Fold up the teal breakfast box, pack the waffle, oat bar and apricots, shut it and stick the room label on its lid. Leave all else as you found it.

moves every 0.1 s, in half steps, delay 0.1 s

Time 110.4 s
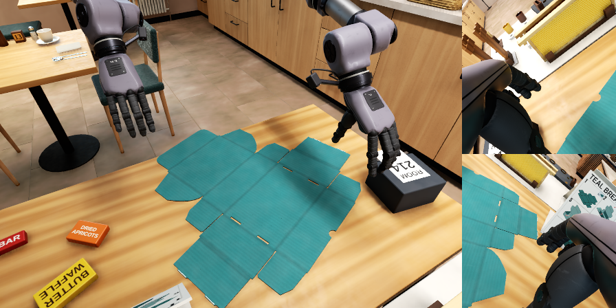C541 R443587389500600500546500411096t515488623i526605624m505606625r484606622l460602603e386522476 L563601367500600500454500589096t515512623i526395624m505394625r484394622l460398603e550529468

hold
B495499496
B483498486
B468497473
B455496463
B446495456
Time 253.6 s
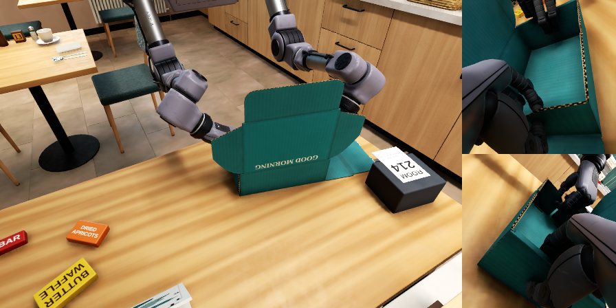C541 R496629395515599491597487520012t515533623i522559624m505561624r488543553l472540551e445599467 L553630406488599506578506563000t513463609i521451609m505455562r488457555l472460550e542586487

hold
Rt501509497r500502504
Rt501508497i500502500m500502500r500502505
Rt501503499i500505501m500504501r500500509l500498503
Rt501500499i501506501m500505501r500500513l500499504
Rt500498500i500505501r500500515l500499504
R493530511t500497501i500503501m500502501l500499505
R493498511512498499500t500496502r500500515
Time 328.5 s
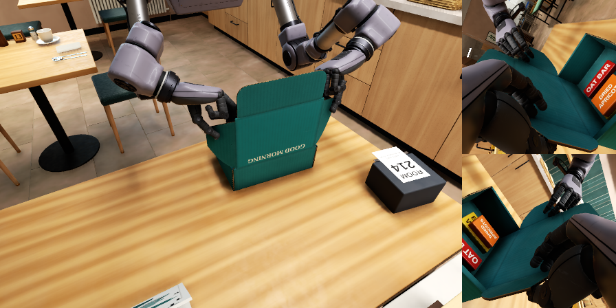C541 R490592380539588471588475541021t513531623i522565625m505569625r488541557l473539552e433595447 L553593402488588454594526524035t514479625i523429626m505429626r489460566l473462560e553595490

R502506506499500502500t504514495i500495498m500491497 L493502504501500496500t503477494i499511497m500510497r500500497l500500497
R502504506499498504500t504518494i500493498m500489497l500501499 L493504504501502496500t503471490i499513496m500513495
R502504506499496504500t504518494m500489496 L494502502501504496500t503478493r500500497l500500498
R504502505499496502500t503516494i499493498m500486495 L494502502501504496500t503483494i499506498m500511496r500500497l500500498
R504502505499496502500t502513495m500486495 L492500502501504496500t502489497i500504500m500513496l500500498
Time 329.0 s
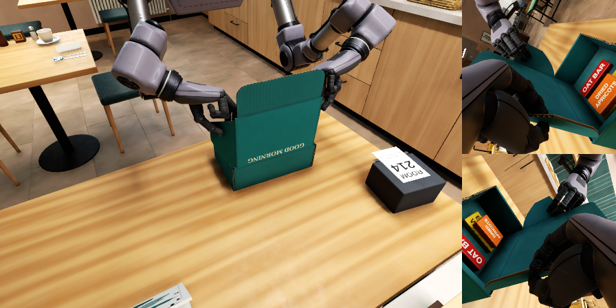C541 R490593381537588471588478543005t516541620i521557622m505565624r488543556l472540551e435596449 L552593403490588454595522522005t515459620i521443621m505435623r489460563l473462557e551595490

R504502507499496504500i500495499m500486495 L492500502501506496500t501489497i500504500m500513496r500500497l500500498
R504502507497494505500t501513495m500487495 L490502503501506496500t502488496i500505499m500512496l500500498
R507502510497496505500t502514495i500495499m500487496 L487502504501504498500t502485495i500506499m500512496r500499497l500499498
R516502518499498504500i500495499 L474504504501502498500t502484494i500506499r500499497l500499498
R523504522t502515494i499493498m500489496 L468504503501500498500i499507498l500499498
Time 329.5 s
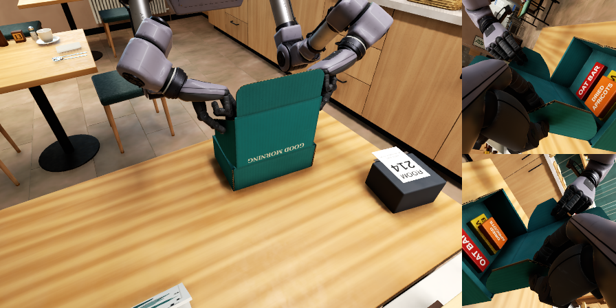C541 R492593384535589470586482547000t516542621i521555622m505559623r488543556l472540551e439595449 L549593404491589455597518518000t515458621i521446622m505443623r488459558l473462553e548595488

R517502516t501516494i499491497 L475504501t502483493i499510496m500508497r500499498
R507502508500500500500i499488495m500495498 L485502500t502482493l500499499
R503502503t501517493m500497499 Li499510496r500499499
Lm500507497r500499500l500499500
Rt500517493 Lt502482492i499511495
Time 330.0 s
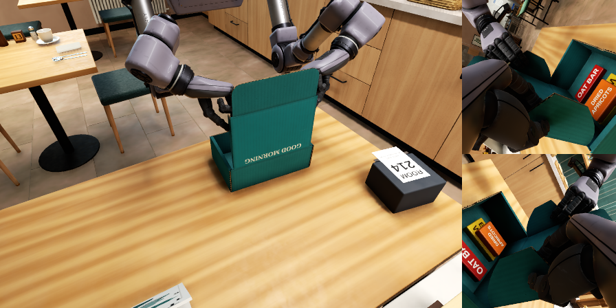C541 R494593386534589470587483547000t517543621i521556624m505553622r488543556l472540551e443596452 L546593404492589455597518519000t515458622i521446623m505445623r488458556l472461550e543596488

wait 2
R502500501500498500500 L489502499499500498500
R502500499500496500500 L485500500499498498500
R499498498500494500500i499486494m500498499 L481500499499496498500
R500500500498494499500t499516493m500499500 L480500502498496499500
R496508516487498491500 L480508516486496496500
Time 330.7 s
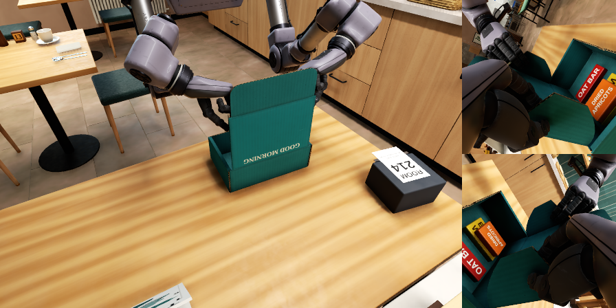C541 R494593386534589470586483548000t517542622i521557624m505553622r488543556l472540551e442596451 L544593405493589455596518521000t515458622i521446623m505445623r488457556l472460550e541597488

R492516536479502485500 L479518533475496493500t501482492i499512494m500505497
R486526546475504485500 L477526542469496493500
R486530544472504483500 L481530541469496493500
R489534541472504483500 L482536537469496493500
R491538540474504483500 L484540536471494492500
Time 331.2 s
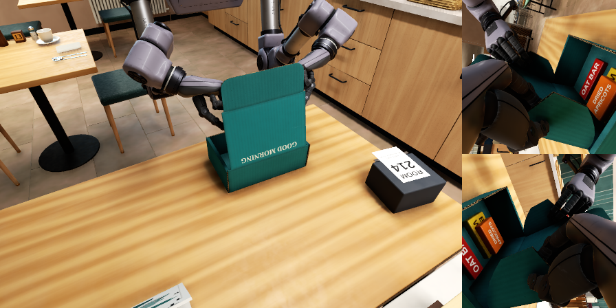C541 R491596392543577452585483550000t516542622i521556624m505553623r488543556l472540551e436605466 L540596411500577436596518522000t514458622i521446623m505445623r488457556l472460551e531605503

R490542536474504483500 L485544536471494492500
R489544533475504485500t501518492i499486493m500501500 L489548533469496493500
R490546528475504485500 L492552529469496493500t505483493i499513494m500506498
R491548526476504482500 L493554527469494493500
R492548521476504482500t504519492i499488495m500493497 L497556524471494492500
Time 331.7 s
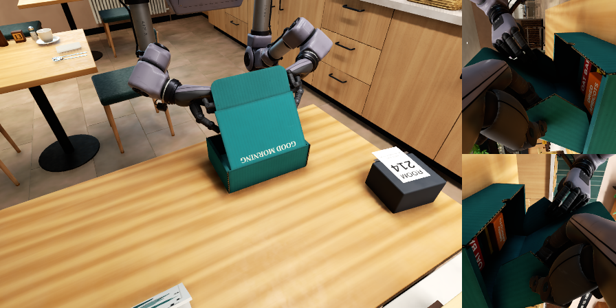C541 R487605400550554432585484550000t512540622i521555623m505554623r488543556l472540551e425612490 L537604419508554416596518521000t512457621i521446623m505444623r488457556l472460551e520611526

R491546519478504483500 L498556521472494491500t506485494i499515493
R495528512489504491500t507521492i499487495m500492497 L502540514484496494500
Rt508523491 L504524507t507487494i499516492m500509496
hold
R502500499504498501500t509524490i499488495m500492496
